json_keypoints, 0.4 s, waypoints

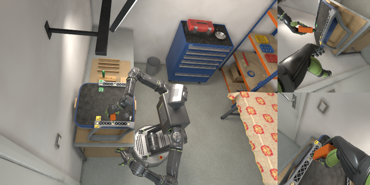R 512 -2 1221, -1 1 -100, 100 1 -1, 36, tips 13 22 124, 20 72 125, 4 74 125, -13 66 121, -27 68 109. L 487 305 1166, 58 0 -81, 2 100 1, 73, tips 15 -3 125, 21 -91 126, 4 -91 125, -13 -91 122, -27 -92 108. Base. Camera 567 560 2486, -19 -50 -84, -98 15 13
{"right": {"points": [513.2, -2.8, 1340.6, 483.7, -2.1, 1220.9, 539.5, -1.6, 1220.2], "thumb": [13.3, 22.4, 123.5], "index": [20.3, 72.0, 125.4], "middle": [4.2, 74.3, 125.0], "ring": [-13.3, 65.9, 121.3], "little": [-27.4, 67.7, 109.0]}, "left": {"points": [417.2, 305.4, 1263.7, 488.0, 351.9, 1166.8, 486.2, 258.7, 1165.6], "thumb": [14.6, -2.6, 124.5], "index": [21.3, -90.9, 125.5], "middle": [3.9, -90.7, 125.5], "ring": [-12.6, -91.3, 121.5], "little": [-27.3, -92.3, 108.1]}, "base": [0.0, 0.0, 0.000]}

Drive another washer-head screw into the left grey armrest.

{"right": {"points": [514.5, -2.7, 1329.5, 491.3, -2.8, 1210.0, 531.9, -2.4, 1209.0], "thumb": [18.1, 64.2, 105.6], "index": [19.8, 45.3, 116.4], "middle": [4.5, 59.0, 120.9], "ring": [-12.3, 59.6, 119.3], "little": [-27.3, 67.6, 109.0]}, "left": {"points": [418.3, 305.0, 1263.4, 489.0, 351.5, 1166.4, 487.2, 258.6, 1165.1], "thumb": [14.6, -1.8, 124.7], "index": [21.4, -90.9, 125.5], "middle": [3.9, -90.9, 125.5], "ring": [-12.6, -90.7, 121.4], "little": [-27.3, -92.1, 107.9]}, "base": [0.1, 0.0, 0.000]}
